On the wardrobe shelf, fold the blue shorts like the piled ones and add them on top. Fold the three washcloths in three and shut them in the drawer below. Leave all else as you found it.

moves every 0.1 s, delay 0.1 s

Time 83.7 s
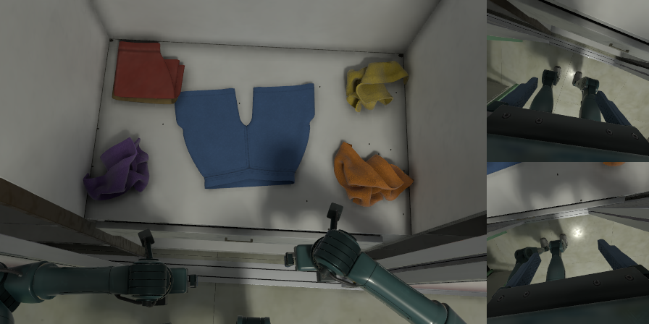C574 R547756264500600500600500505110e606715220 L468766254501600500600499504110e394728248

hold
B499498500
B498492500
B496485500
B494477500
B493472500
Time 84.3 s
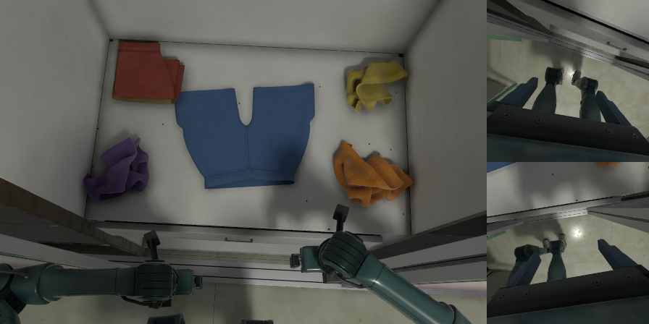C574 R551756263500600500600500505110e609715219 L472766253501600500600499504110e397728247

B492468500
B491466500
B491467500
B492470500
B493474500
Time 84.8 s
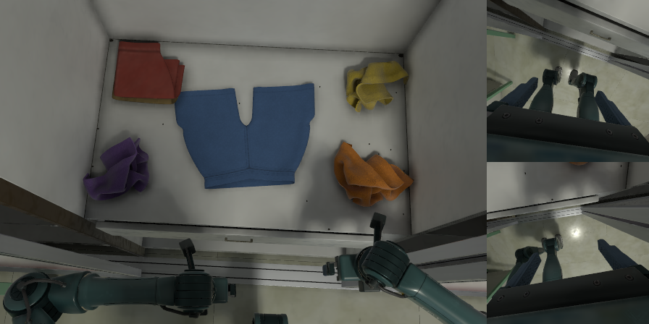C574 R568756259500600500600500505110e626715216 L489766249501600500600499504110e414728244

B495480500
B497487500
hold
hold
hold
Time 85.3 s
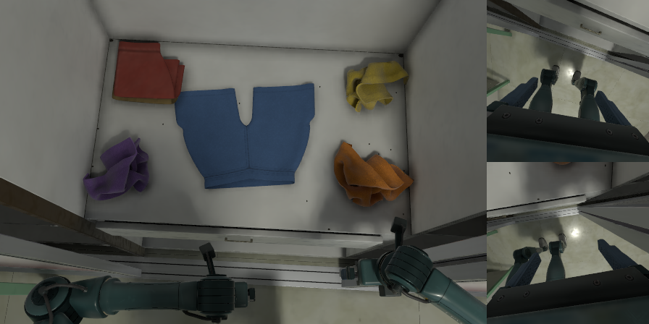C574 R576756258500600500600500505110e635715214 L497766247501600500600499504110e423728242

B500499500
L502500499499499499500
L504501497498497498500
L506502495496494496500e498500499
L509502493494491494500e497499499
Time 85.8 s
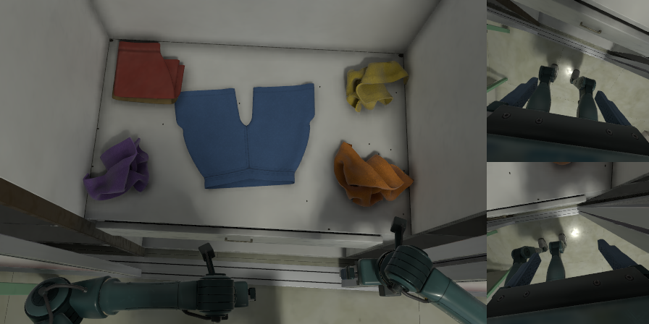C574 R576756258500600500600500505110e635715214 L498766247503600498600497507110e423728241

L512501492491488492500e496499498
L515501490489486491500e496501497
L518499489487483490500e495501497
L521497489484480489500e495501496
L523494490482477488500e493501495
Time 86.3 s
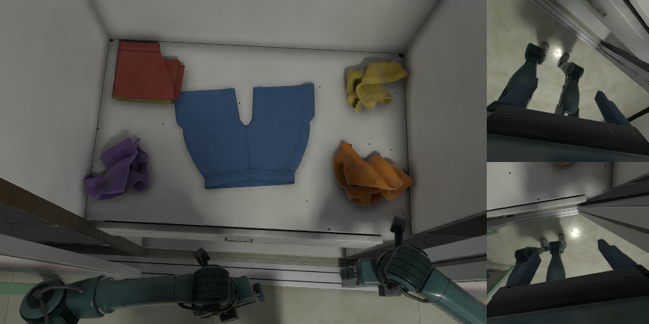C574 R576756258500600500600500505110e635715214 L506766242521596482593486533110e422728240

L526490491479473487500e493501494
L528485493476470487500e492501494
L529481498472468487500e492500494
L529476504469466487500e491501493
L528471512465463487500e491501492
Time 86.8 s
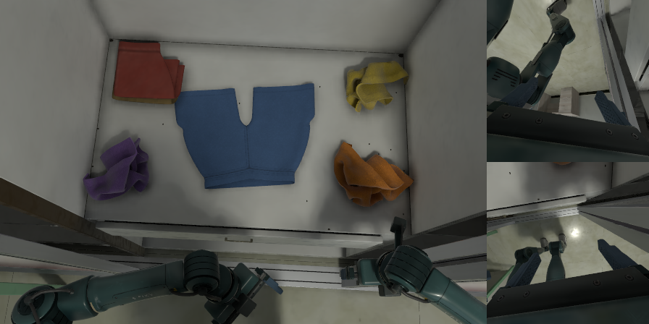C574 R576756258500600500600500505110e635715214 L520759239556575464559494580110e418728238

L526467521461461487500e490501491
L522465532458460487500e490501491
L516464544455459486500e490501491
L508465556452458485500e489501490
L498469566449458483500e490500490
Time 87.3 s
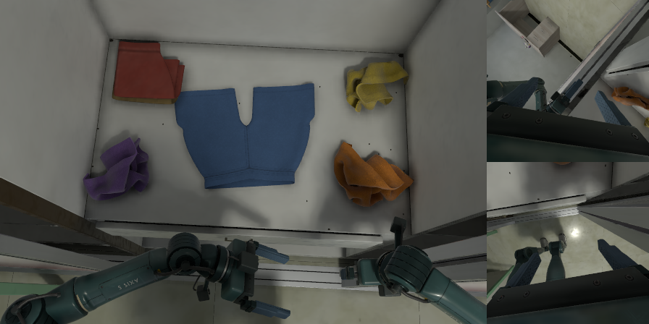C574 R576756258500600500600500505110e636715214 L531741255592532479500555583110e413729234

L489474573448458481500e491500491
L480483575448459479500e492501492
L474491574450461477500e495502494
L470499569453463476500e499502496
L471506560457466476500e503503499
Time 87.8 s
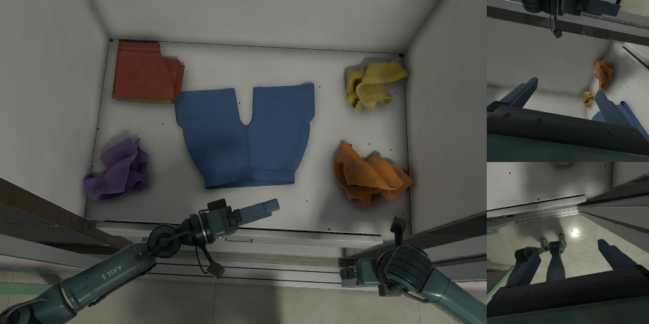C574 R576756258500600500600500505110e636715214 L522730293593501537500600498110e409729230

L476511549461468475500e507504502
L483511538467470475500e511505505
L488511528472472475500e514506508
L491508521477474476500e517506509
L493503517481475477500e520507510
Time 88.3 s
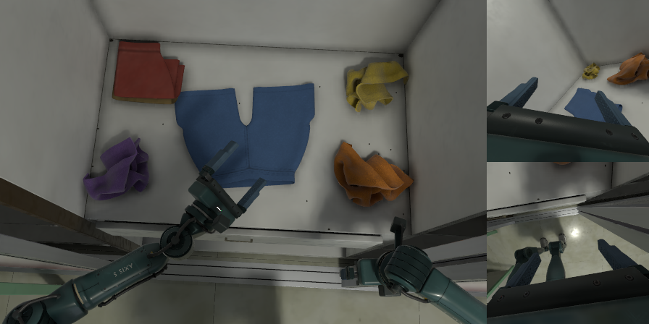C574 R576756258500600500600500505110e636715214 L511736315561503579556569455110e413731231

L490498516484474479500e522507510
L483498515485473482500e522508508
L474498516485472484500e521508505
L465504515482471486500e519509502
L457511512479471488500e518509500
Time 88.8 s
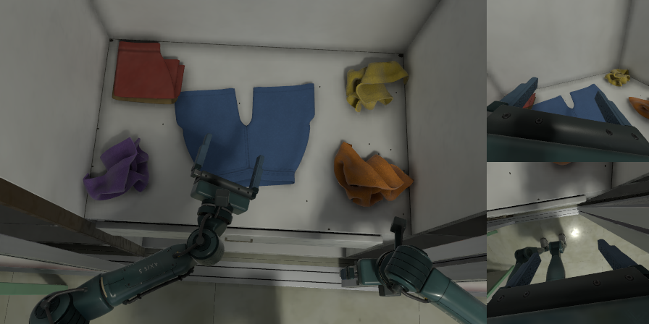C574 R576756258500600500600500505110e635715214 L502736323520515597592531476110e424735235

L455518506475474490500e515510498
L457522498473478491500e514509496
L463525491473482492500e512509495
L470524485474486493500e512508496
L477524481474490493500e511508496
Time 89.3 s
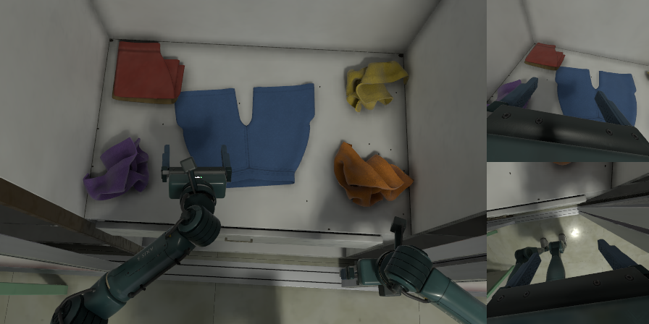C574 R576756258500600500600500505110e635715214 L480747323489557581599510507110e431739234

L483520479476493493500e510506497
L487518478478495493500e508505497
L491514479481496493500e508505497
L494512480483498494500e507504497
L496509481485499495500e506503497
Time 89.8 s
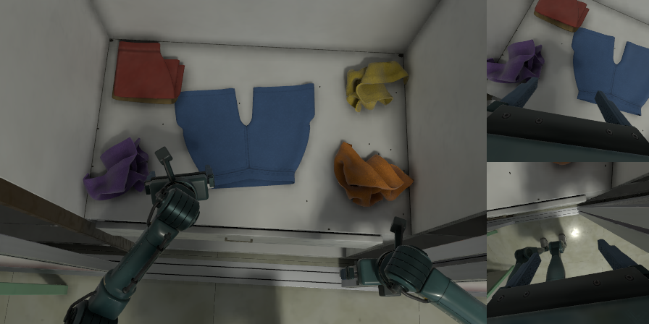C574 R576756258500600500600500505110e635715214 L473756312492586551599501514110e436743232

L497507484488500495500e504503498
L498505488491500496500e503503498
L499503492494500497500
L500501495496500498500
hold
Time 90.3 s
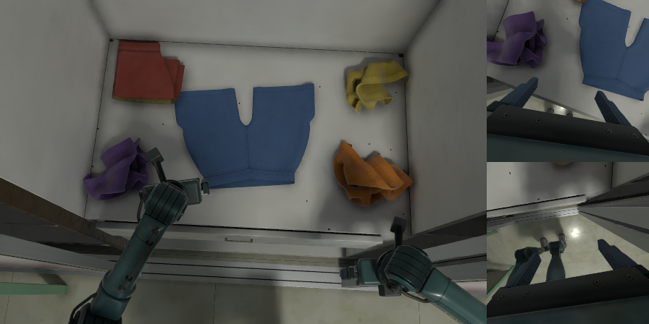C574 R576756258500600500600500505110e635715214 L472759305498594535599496514110e438744231

hold
hold
hold
R497501500500501501500
R492501499499502504500
R486502498499503507500
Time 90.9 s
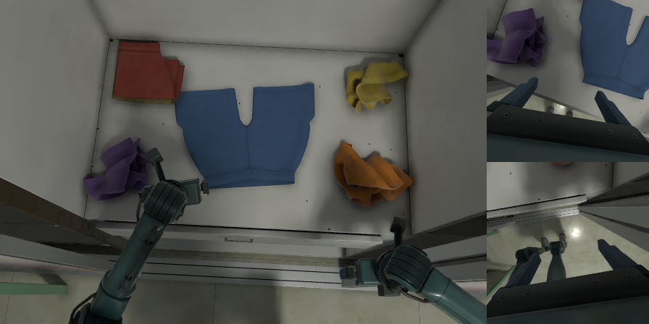C574 R575756258499600500600501504110e635715214 L472759305499594534599496514110e438744231

R480502497498505510500e499502500
R474502496497506512500e498503501
R468500496495508515500e497505501
R462499495494511518500e496507500
R457496494492513521500e496508500
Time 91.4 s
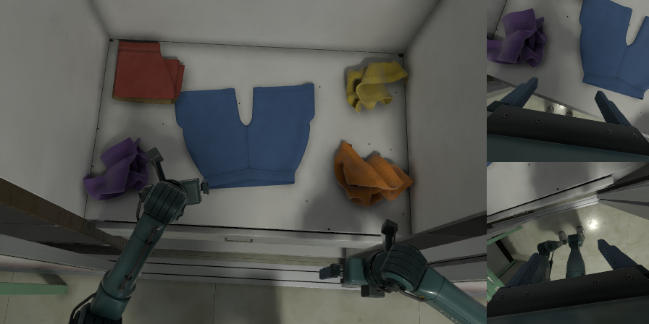C574 R562757256477597495597523492110e634717214 L472759305499594534599496514110e438744231

R453491493490514523500e495510500
R450485493487516525500e494511500
R448479494484519527500e493511499
R447473496480521529500e493512498
R449467499476522530500e492513498
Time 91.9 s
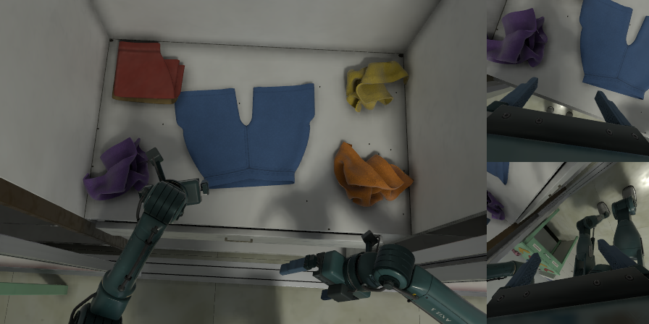C574 R536749252435575488571555456110e631723214 L472759305499594534599496514110e438744231

R452460504472523531500e491513499
R457455510468524532500e490514498
R464452516463524532500e489515497
R473452524459524533500e488515497
R482453532455524534500e488516496
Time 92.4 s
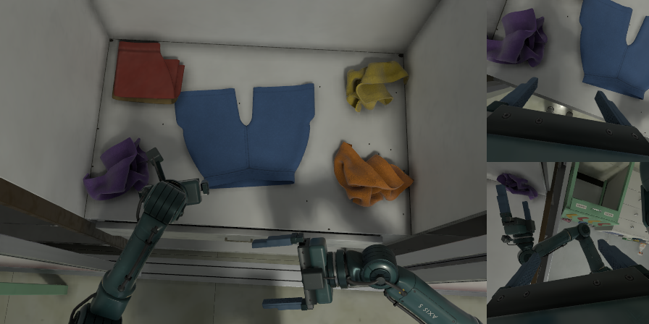C574 R513727257402521495513536408110e626730214 L472759305499594534599496514110e438744231

R491459539452523534500e487517495
R500467546450521534500e485517495 L500500500
R508478550449520534500e484516495
R514489551450520534500
R517498549453520533500
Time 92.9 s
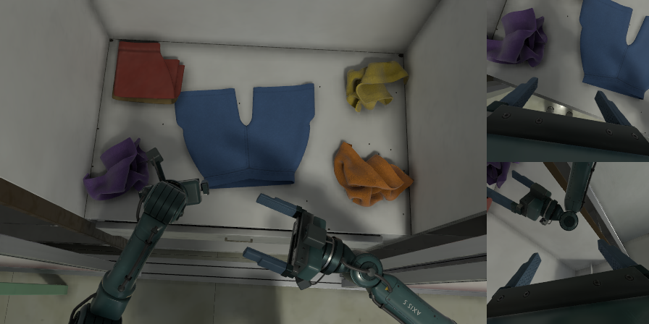C574 R512709279411475537481445419110e619738212 L472759305499594534599496514110e438744231

R519505544457520532500
R520511538461519531500e478518495
R521516532463519531500e478517495
R522522526464519530500e478515496
R521528518465519529500e478514495
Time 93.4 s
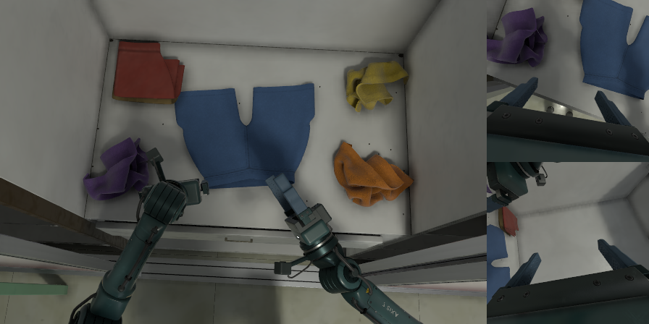C574 R522714301446480581513402484110e609746210 L472760305499594534599496514110e438744231

R519533512466519528500e477513495
R517536505468519526500e477512496
R514539498469519525500e478511496
R511541492470519523500e478510496
R508540486471518521500e479508496
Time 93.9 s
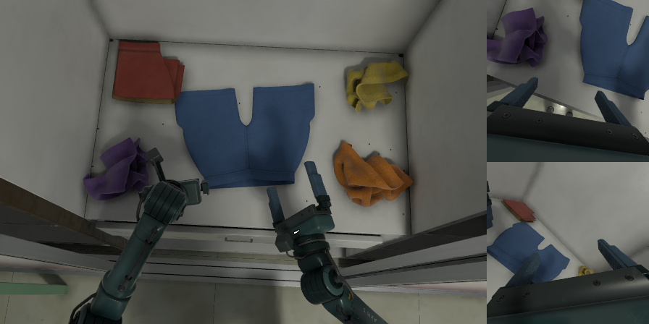C574 R530732304477517596560425528110e597753208 L472760305499594534599496514110e438745231

R506538481472517520500e480507496
R503535478474517518500e480507496
R501533475475516515500e481506497
R500529473477515513500e483505497
R499525473479514511500e484504497
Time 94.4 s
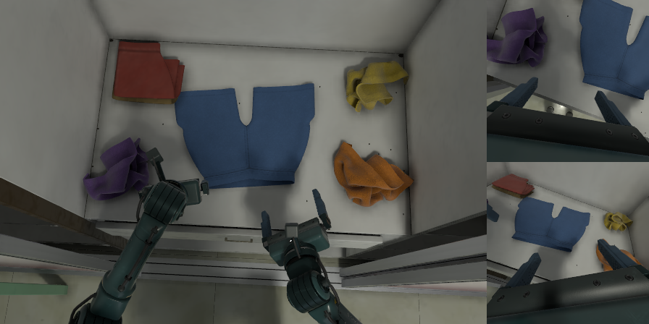C574 R532751294492557582588466533110e587757205 L472760305499594534599496514110e438744231

R498521473481513509500e485503497
R497517474483511507500e486502497
R498514476485510506500e488502498
R498512478487509505500e490502498
R498509481489507504500e491502499
